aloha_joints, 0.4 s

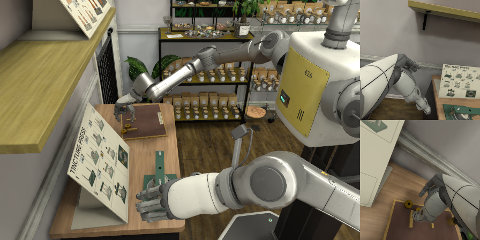R joints 35 60 -52 90 33 -55 66, 696 -449 847, 0 0 -100, 95 -31 -1, 30, tips 13 19 134, 16 83 136, 7 47 80, -11 44 71. L joints 13 89 -10 135 66 -44 88, 563 311 1164, 16 -65 -74, -97 -24 0, 104, tips 9 10 133, 25 -112 135, 6 -113 135, -11 -113 131. Torso joints 774. Base. Camera 611 691 1600, -14 -82 -56, -99 15 2
[0.235, 1.551, -0.167, 2.357, 1.155, -0.766, 1.544, 1.00, 0.009, 0.010, 0.133, 0.025, -0.112, 0.135, 0.006, -0.113, 0.135, -0.011, -0.113, 0.131, 0.603, 1.050, -0.906, 1.570, 0.573, -0.955, 1.149, 0.28, 0.013, 0.019, 0.134, 0.016, 0.083, 0.136, 0.007, 0.047, 0.080, -0.011, 0.044, 0.071, 0.774, 0.000, 0.000, 0.000]

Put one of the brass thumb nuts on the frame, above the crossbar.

[0.235, 1.550, -0.168, 2.357, 1.155, -0.766, 1.544, 1.00, 0.009, 0.010, 0.133, 0.025, -0.112, 0.135, 0.007, -0.113, 0.135, -0.011, -0.113, 0.131, 0.602, 1.049, -0.905, 1.572, 0.569, -0.956, 1.152, 0.41, 0.011, 0.007, 0.136, 0.019, 0.097, 0.138, 0.006, 0.052, 0.104, -0.011, 0.044, 0.071, 0.774, 0.000, 0.000, 0.000]
